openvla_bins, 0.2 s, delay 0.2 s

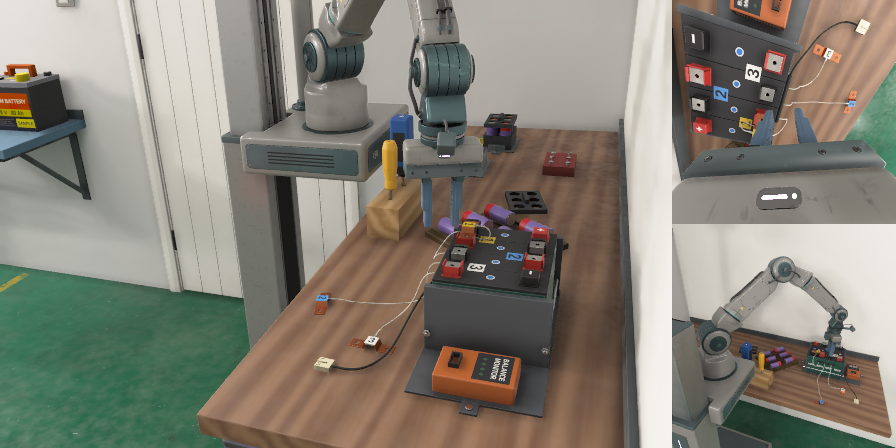R 161 -10 1007, 5 91 40, -100 4 2, 30. Base. Camera 583, -6 -91 -40

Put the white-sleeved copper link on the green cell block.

114 137 121 126 102 116 69 128 128 128
